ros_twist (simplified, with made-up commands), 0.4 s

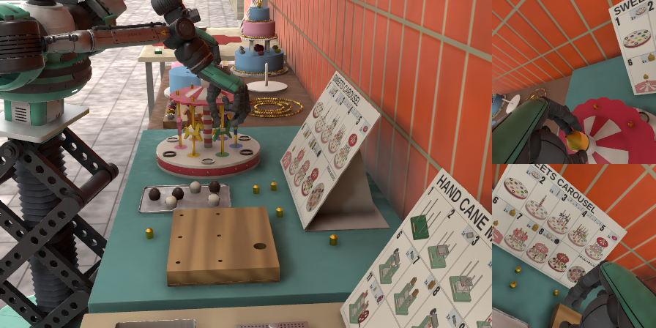R 570 -176 189, 0 0 -100, 98 19 0, 21, tips 13 20 124, 21 55 126, 7 57 125, -10 40 66, -22 39 59. L 428 137 225, -2 1 -100, -64 -77 0, 24, tips 15 -29 124, 24 -68 126, 7 -67 125, -10 -40 66, -21 -39 59. Base. Camera 857 -1390 573, -19 91 -37, 98 20 -1

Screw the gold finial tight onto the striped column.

right_twist: {linear: {x: 0.000, y: 0.000, z: 0.000}, angular: {x: 0.00, y: 0.00, z: 0.00}}
right_gripper: {position: 0.021}
right_thumb: {thumb_x: 0.000, thumb_y: 0.000, thumb_z: 0.000}
right_index: {index_x: 0.000, index_y: 0.000, index_z: 0.000}
right_middle: {middle_x: 0.000, middle_y: 0.000, middle_z: 0.000}
right_ring: {ring_x: 0.000, ring_y: 0.000, ring_z: 0.000}
right_little: {little_x: 0.000, little_y: 0.000, little_z: 0.000}
left_twist: {linear: {x: 0.002, y: 0.002, z: -0.003}, angular: {x: -0.03, y: 0.02, z: -1.30}}
left_gripper: {position: 0.022}
left_thumb: {thumb_x: 0.000, thumb_y: -0.001, thumb_z: 0.000}
left_index: {index_x: 0.000, index_y: -0.005, index_z: 0.002}
left_middle: {middle_x: 0.000, middle_y: 0.000, middle_z: 0.000}
left_ring: {ring_x: 0.000, ring_y: 0.000, ring_z: 0.000}
left_little: {little_x: 0.000, little_y: 0.000, little_z: 0.000}
cmd_vel: {linear: {x: 0.000, y: 0.000}, angular: {z: 0.000}}
